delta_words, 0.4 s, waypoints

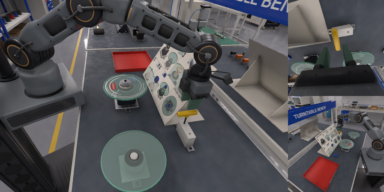R 181 344 410, 0 100 0, 23 0 -97, 38. Base. Camera 511, 4 63 78, 100 -6 0

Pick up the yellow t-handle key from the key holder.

R right 3 down 54 near 2 tipaway 0 B500500500
